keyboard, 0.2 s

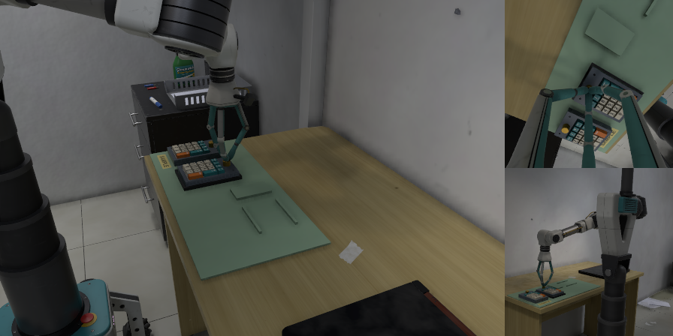R -76 475 965, 0 100 0, -93 0 -36, 0, tips 0 -8 198, 5 2 199, -5 2 199. Base. Camera 528, -1 47 88, 100 2 0

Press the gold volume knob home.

> a1 r20 z55 thumb 0 -21 1 index 21 12 1 middle -21 12 1
